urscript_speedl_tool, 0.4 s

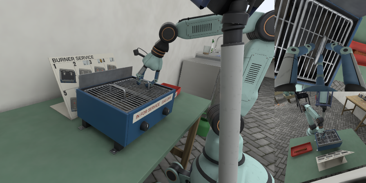R 49 225 720, -30 93 20, 70 7 71, 34, tips 0 -25 147, 22 13 147, -21 12 147. Base. Camera 1173, 3 36 93, 100 -10 0

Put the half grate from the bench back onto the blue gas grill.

speedl(in_tool([0.029, -0.006, -0.143, 0.00, 0.00, 0.00]), a=5)
rq_move(147)
set_thumb([0.000, -0.027, 0.000])
set_index([0.021, 0.013, 0.000])
set_middle([-0.023, 0.011, 0.000])
set_base([0.000, 0.000, 0.000])
